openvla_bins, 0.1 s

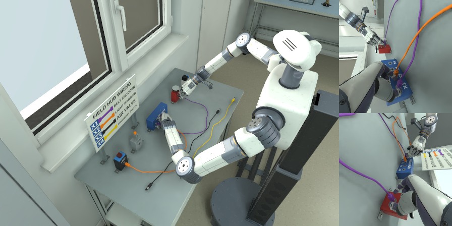R 86 -120 1705, -51 35 79, -49 63 -60, 12, tips 15 27 124, 15 66 125, 7 43 66, -10 42 60, -22 40 54. L -63 69 1525, -62 23 75, -50 62 -60, 11, tips 15 -28 124, 15 -66 125, 7 -43 66, -10 -40 59, -22 -41 54. Base. Camera 1201, 0 -69 -72

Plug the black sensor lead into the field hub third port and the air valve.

134 126 121 128 137 137 31 128 128 128 128 128 128 128 128 128 127 129 129 128 128 128 132 128 116 128 122 121 29 128 128 128 128 128 128 128 127 130 128 127 130 129 129 130 128 128 128
